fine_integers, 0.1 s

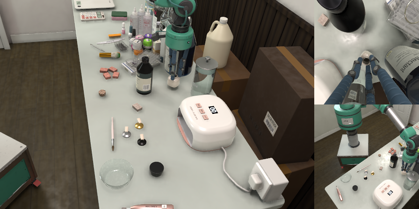R 879 573 72, 1 0 -100, -91 41 0, 28. Camera 1222 -340 746, -31 69 -66, 89 46 6
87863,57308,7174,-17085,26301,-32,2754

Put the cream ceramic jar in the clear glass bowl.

88340,54947,10925,-17133,26377,44,1047
